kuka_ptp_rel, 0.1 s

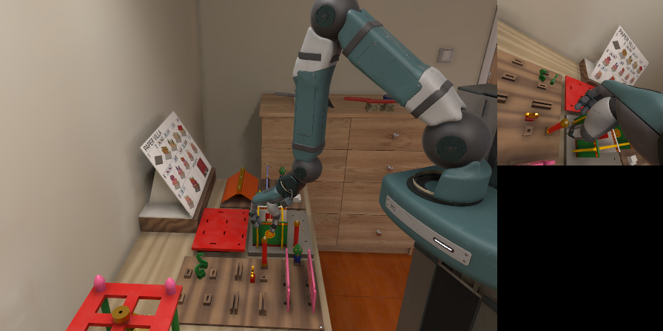R joints 54 45 135 -37 0, 316 -330 153, 0 0 -100, 58 -81 0, 34, tips 15 22 124, 21 71 126, 4 72 125. Torso joints 785. Base. Camera 642 480 745, -30 -86 -42, -94 33 -1

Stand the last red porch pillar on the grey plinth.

PTP_REL {A1 -0.06, A2 0.69, A3 -0.25, A4 -0.43, A5 0.04}
GRIP(34.2)
